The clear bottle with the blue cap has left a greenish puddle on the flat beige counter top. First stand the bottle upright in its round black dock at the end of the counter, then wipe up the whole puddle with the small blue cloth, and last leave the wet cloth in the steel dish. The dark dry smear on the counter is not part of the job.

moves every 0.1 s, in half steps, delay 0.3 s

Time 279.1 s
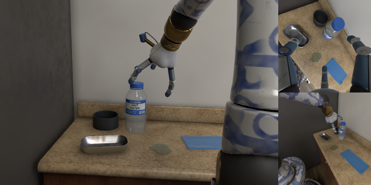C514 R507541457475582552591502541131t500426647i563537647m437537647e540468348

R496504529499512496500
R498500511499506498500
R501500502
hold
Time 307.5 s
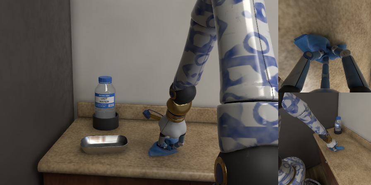C514 R523597446492589545578477559003t500497646i511507646m491510646e537477368

R473504484
R487504475
R501504474
R513504478
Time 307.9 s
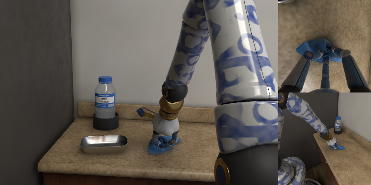C514 R517597447492589546577477559003t500498646i511507646m491510646e532477369

R519504493
R515504505
R496500508
R480490503
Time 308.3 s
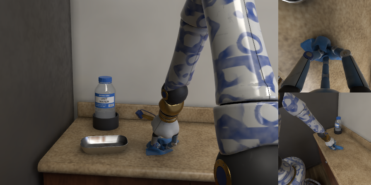C514 R518597443492589546577477559003t500497646i511507646m491510646e533476367

R475466501
R477438500
R472416499e518474449
R460408500e513476448
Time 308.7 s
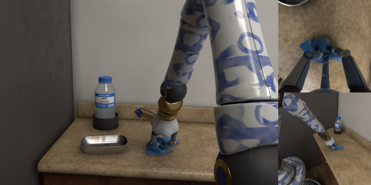C514 R516595444492589545578477559003t500497646i511507646m491509646e532476367

R442418498
R429438498
R438460499
R457476498
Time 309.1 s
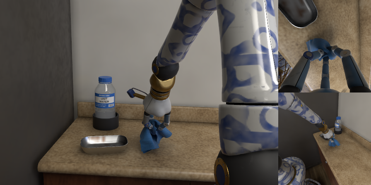C514 R508578443492589546578477559003t500497646i511507646m491509646e534471356

R477488500
hold
hold
hold
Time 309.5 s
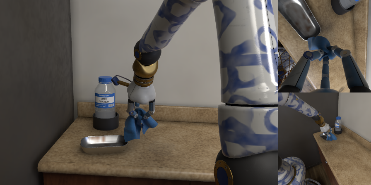C514 R496570443492589545578477559003t500497646i511507646m491509646e531470353

hold
hold
hold
hold
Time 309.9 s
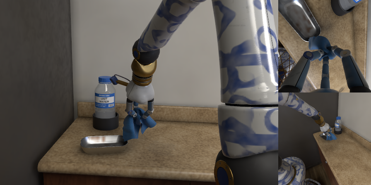C514 R496570443492589545578477559003t500497646i511507646m491509646e531470353

hold
hold
hold
hold
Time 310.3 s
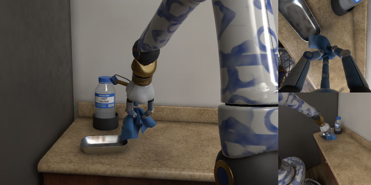C514 R496570443492589545578477559003t500497646i511507646m491509646e531470353

hold
hold
hold
hold
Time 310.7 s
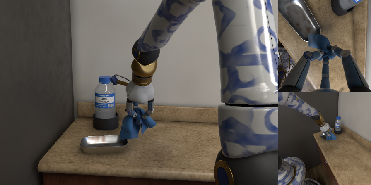C514 R496570443492589545578477559003t500497646i511507646m491509646e531470353

hold
hold
hold
hold
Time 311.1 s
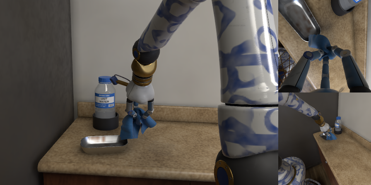C514 R496570443492589545578477559003t500497646i511507646m491509646e531470353

hold
hold
hold
hold
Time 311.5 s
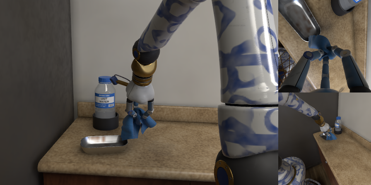C514 R496570443492589545578477559003t500497646i511507646m491509646e531470353

hold
hold
hold
R497500499
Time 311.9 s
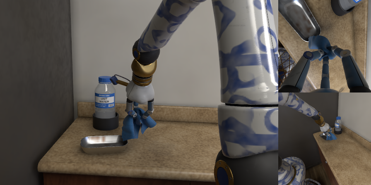C514 R496570443492589545578477559003t500497646i511507646m491509646e531470353

R480500497499498504500
R457500492498496507500
R433500490498496511500
R417502487497496516500
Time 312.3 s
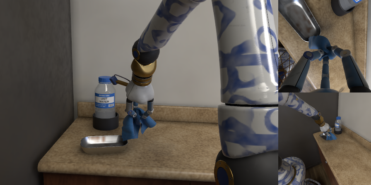C514 R494570443490589545577478559003t500497646i511507646m491509646e531470353

R415508488497494516500
R426518488497494514500
R448538491498496511500
R471558496
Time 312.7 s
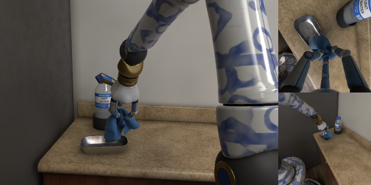C514 R480570441482588543577486562003t500497646i511507646m491509646e529471355

R487568498
R497568499
R501556497501500502500
R502538499
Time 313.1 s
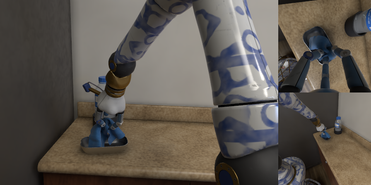C514 R470580439476588541577491564003t500497646i511507646m491509646e524474361

R502520499
R500506500
hold
hold
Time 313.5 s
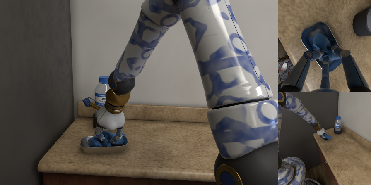C514 R469591439475587541577492564003t500497646i511507646m491509646e519478366

hold
hold
hold
hold
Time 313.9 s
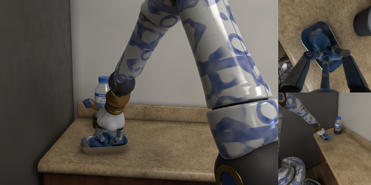C514 R469591439475587542577492564003t500497646i511507646m491509646e518478366

R500498500t500528478i466480469m533477469
R500496500t500515489i476486484m522483484
R500494500t500494498i496497497m502495497
R500494500t500492500i498499500m499496500
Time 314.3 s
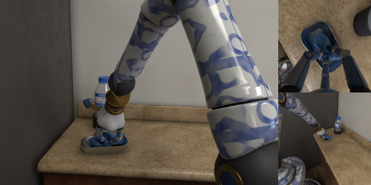C514 R469591439475587542577492564003t500497646i511507646m491509646e519478366

R500494500t500487500i503503500m494501500
R500494500i501503501m496501501
R500492500t500490501i506505501m492504501
R500490500t500497500i503502500m497502500
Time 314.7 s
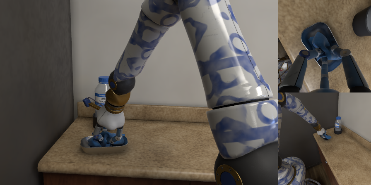C514 R469590439475587542577492564007t500490646i512505646m489506646e519478366

R500488500t500495500i507504500m494504500
R502484499t500499500i503501500m498502500
R503474497t500493500i507504500m494504500
R502462495t500498500i503501500m498502500
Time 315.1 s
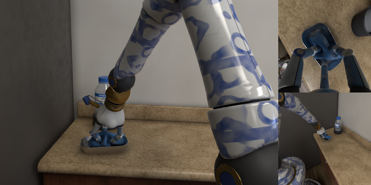C514 R469588439475587542577492564024t500480646i517510646m483509646e520477365

R502452495t500493500i507504500m494504500e527484480
R506446494t500498500i502501500m498501500
R510436486t500493500i506504500m493504500
R510428480t500498500i502501500m497501500
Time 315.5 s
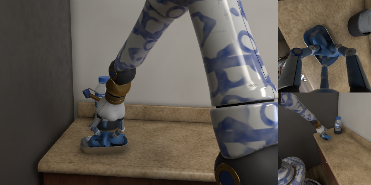C514 R470580438475587542577492564035t500474647i522513647m478513647e524474361

R513428476t500493500i506504500m493504500
R513434478t500498500i502501500m498501500
R513448483t500493500i506504500m494504500
R509466488t500492500i507504500m493504500
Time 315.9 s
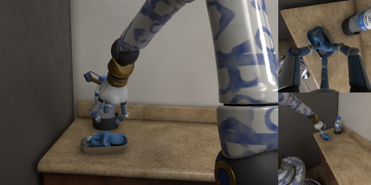C514 R472565434475587542577491564046t500469647i527516647m473516647e530469351

R502484495
R501494497
R500498500
hold
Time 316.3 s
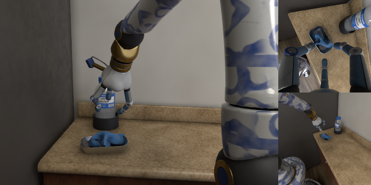C514 R474557431475587542577492564061t500461647i533519647m467519647e532468345

hold
hold
hold
hold
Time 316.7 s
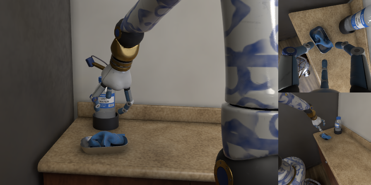C514 R474557431475587542577492564066t500459647i535521647m464521647e532467344

hold
hold
hold
hold
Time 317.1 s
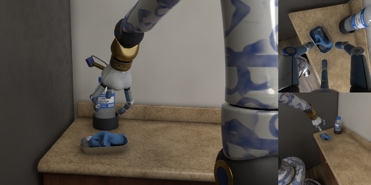C514 R474557431475587542577492564066t500459647i535521647m464521647e532467344

hold
hold
hold
hold
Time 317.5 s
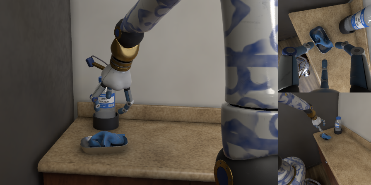C514 R474557431475587542577492564066t500459647i535521647m464521647e532467344

hold
hold
hold
hold
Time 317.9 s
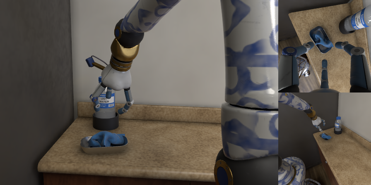C514 R474557431475587542577492564066t500459647i535521647m464521647e532467344

done
